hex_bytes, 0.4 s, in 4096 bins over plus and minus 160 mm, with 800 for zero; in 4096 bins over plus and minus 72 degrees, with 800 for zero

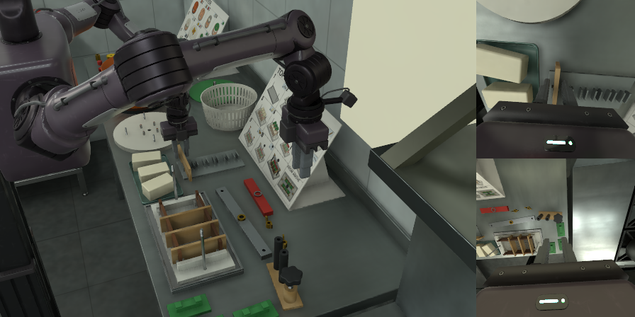R 116 616 831, 0 100 0, 35 1 -94, 24. L -205 960 1383, 0 100 0, 94 0 33, 24. Base. Camera 1008, -1 58 81, 100 2 0

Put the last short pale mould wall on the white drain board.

800800800800800800C907F98027FF800800800FFF800800800
